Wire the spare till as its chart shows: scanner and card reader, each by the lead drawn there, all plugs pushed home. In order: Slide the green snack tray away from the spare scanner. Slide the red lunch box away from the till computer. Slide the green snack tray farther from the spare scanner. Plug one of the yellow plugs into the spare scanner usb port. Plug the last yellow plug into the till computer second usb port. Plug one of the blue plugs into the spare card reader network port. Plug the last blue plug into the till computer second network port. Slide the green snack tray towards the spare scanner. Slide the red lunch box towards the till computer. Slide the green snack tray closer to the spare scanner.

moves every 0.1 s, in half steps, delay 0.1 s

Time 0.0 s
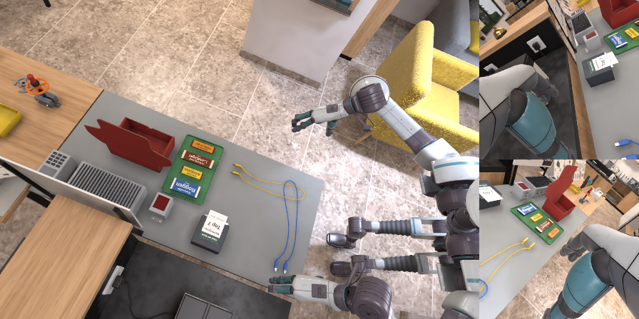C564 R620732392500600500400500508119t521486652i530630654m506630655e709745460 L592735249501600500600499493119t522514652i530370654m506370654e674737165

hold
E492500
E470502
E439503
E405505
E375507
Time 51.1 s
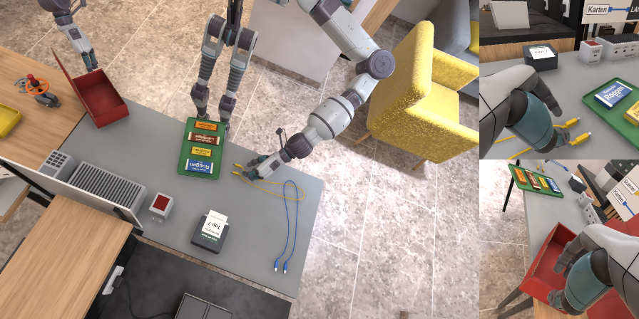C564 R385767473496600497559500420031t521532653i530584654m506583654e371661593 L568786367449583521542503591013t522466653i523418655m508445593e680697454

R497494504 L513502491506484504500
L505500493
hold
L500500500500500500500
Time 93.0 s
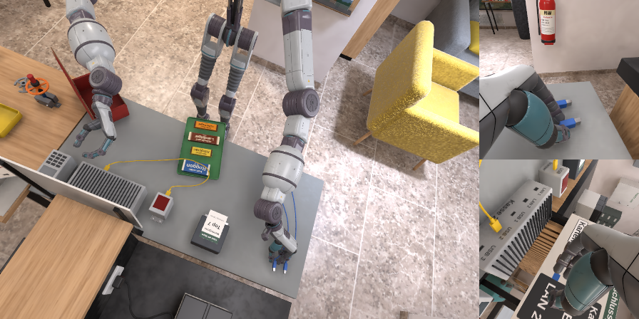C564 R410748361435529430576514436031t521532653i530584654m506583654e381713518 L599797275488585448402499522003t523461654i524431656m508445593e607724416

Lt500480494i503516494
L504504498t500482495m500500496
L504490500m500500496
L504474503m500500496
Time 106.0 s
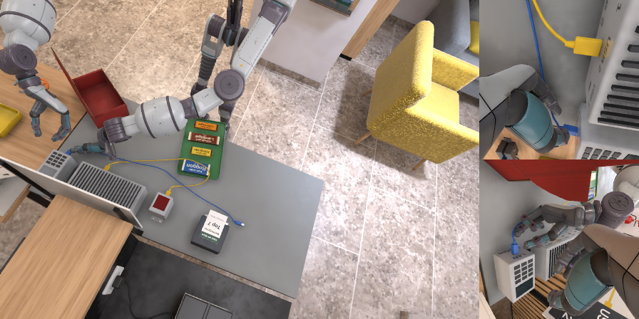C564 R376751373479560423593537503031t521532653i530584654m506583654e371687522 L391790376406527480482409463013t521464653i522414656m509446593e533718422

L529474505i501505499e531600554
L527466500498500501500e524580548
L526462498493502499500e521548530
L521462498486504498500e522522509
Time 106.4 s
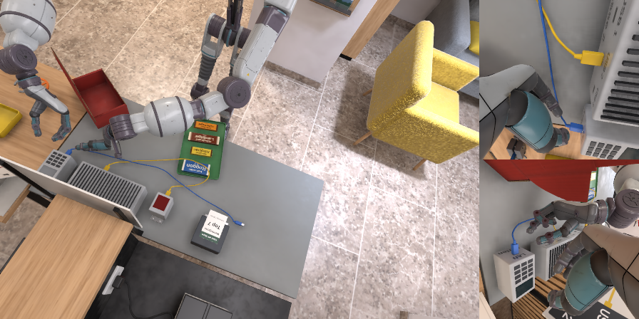C564 R376751373479560423593537503031t521532653i530584654m506583654e371687522 L397784377406528482480409463011t521464653i523419655m509446593e540733429

L519470497477510494500e521504494
L514480497471516492500
L511482495468518489500
L511484495467518487500
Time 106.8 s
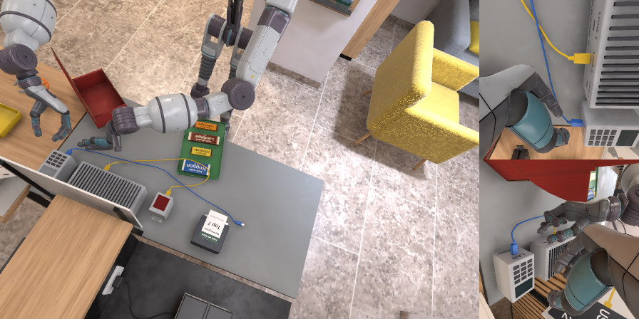C564 R377751373479560423593537503031t521532653i530584654m506583654e371687522 L401778376406530486473406481011t521464653i523419655m509446593e545735429

L511482495467518487500
L513484496470518488500
L514484493470518488500
L513482494467518487500
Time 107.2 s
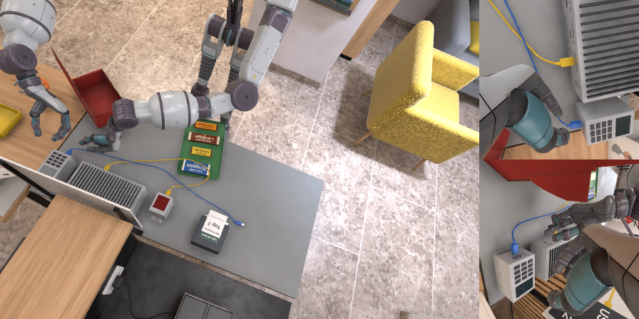C564 R376751373479560423593537503031t521532653i530584654m506583654e371687522 L403775376407535490464407506011t521464653i523419655m509446593e548732425

L512484496467518487500e516478479
L513484496467518487500e518476478
L513482496468518489500e517478480
L512482496468518489500e516480483
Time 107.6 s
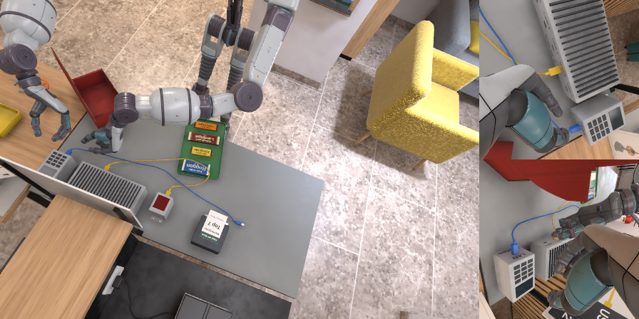C564 R376751373479560423593537503031t521532653i530584654m506583654e371687522 L406772375409541493459415533011t521464653i523419655m509446593e551728421

L513482494468516489500
L513484496469518486500
L512484496469518486500
L511480495468518489500
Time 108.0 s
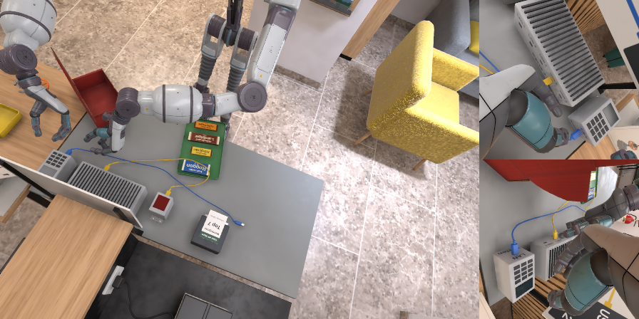C564 R377751373479560423593537503031t521532653i530584654m506583654e371687522 L409768374412548495458429556011t521464653i523419655m509446593e554724417

L513484496468518489500
L514484497468518489500e518478482
L513482496468518489500e517474480
L512482496468518489500e516476483
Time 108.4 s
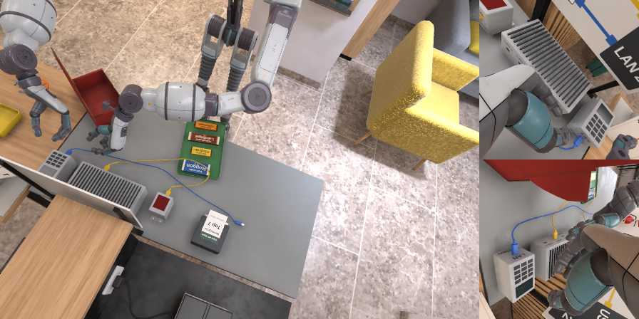C564 R377751373479560423593537503031t521532653i530584654m506583654e371687522 L412765373416554494461448576011t521464653i523419655m509446593e558720414

L510486497470516488500
L510486497472516489500
L510490497479512493500
L508492498484508495500
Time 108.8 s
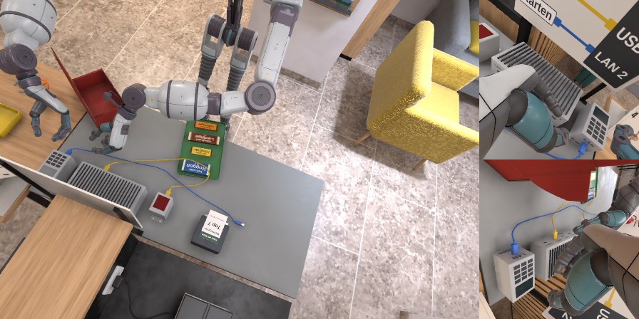C564 R376751373479560423593537503031t521532653i530584654m506583654e371687522 L414762372420559492468468589011t521464653i523419655m509446593e561716411

L502494499492504497500
hold
L500502500
hold
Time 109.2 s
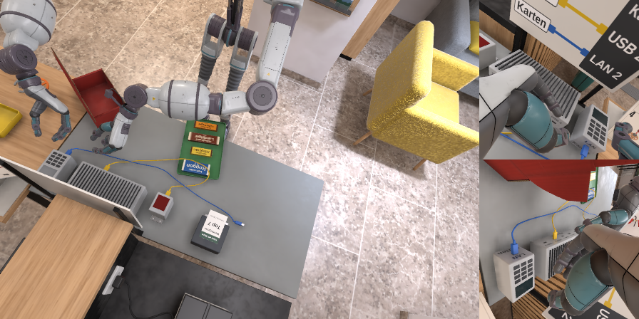C564 R376751373479560423593537503031t521532653i530584654m506583654e371687522 L415761372420560491470473591011t521464653i523419655m509446593e562714410

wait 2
B500501501
B501506506
L500500500 B502513514
B502520522
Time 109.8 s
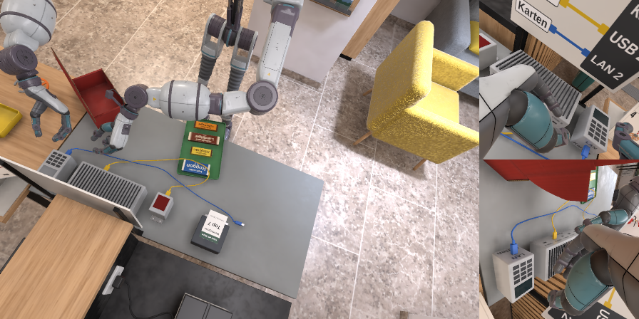C564 R378751373479560423593536503031t521532653i530584654m506583654e372687520 L416761371420560490469473591011t521464653i523419655m509446593e564715410

B503527529
B504532534
B504535537
B504535538
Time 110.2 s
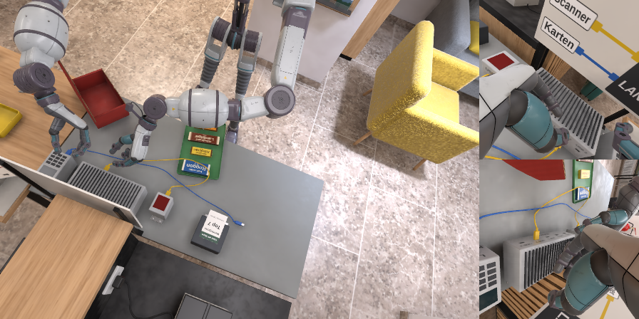C564 R400751356485560421593536510031t521532653i530584654m506583654e383687503 L439761357421560484462473589011t521464653i523419655m509446593e583715408

B503535538
B503533536
B503529532
B503524526
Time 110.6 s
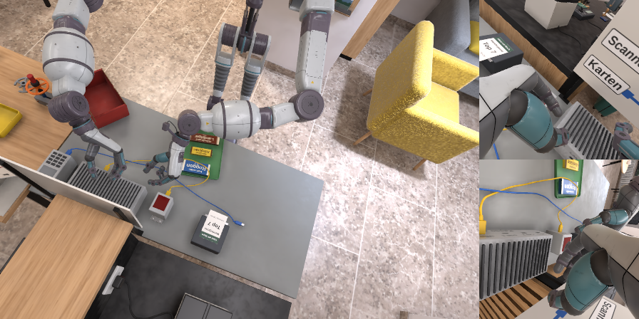C564 R434751336494560420591537520031t521532653i530584654m506583654e401687481 L472761342423560476453473584011t521464653i523419655m509446593e610715408

B502518519
B501511512
hold
hold
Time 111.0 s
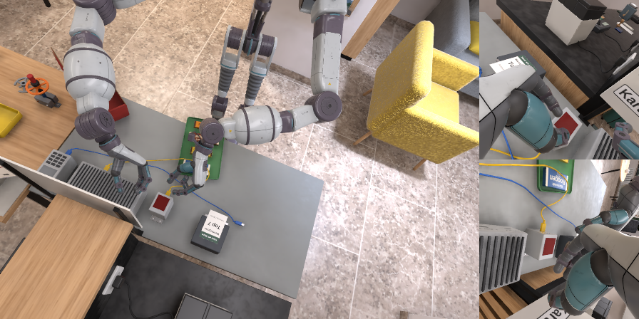C564 R454751327498560420589537525031t521532653i530584654m506583654e412687469 L492761334425559472448473581011t521464653i523419655m509446593e625715409

hold
hold
hold
hold
